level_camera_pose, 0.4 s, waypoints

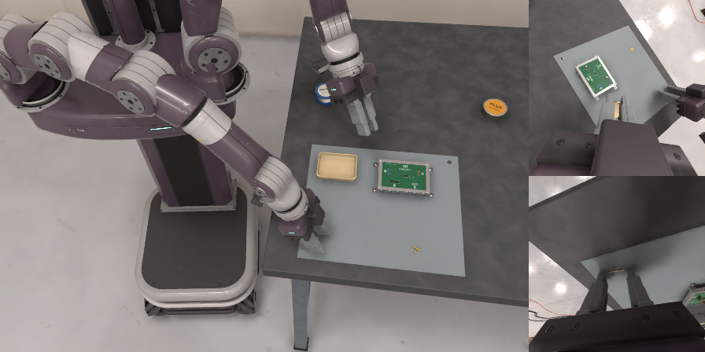R 53 982 489, 42 90 -13, 28 0 96, 34. L 159 845 675, 32 79 -52, -77 -10 -63, 12. Camera 999, -5 83 55, 100 6 0
R513746372542590487528500596034 L540711419532579448423490437012

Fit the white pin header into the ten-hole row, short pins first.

R513746372542590488527500596031 L540711419532580448423490437012
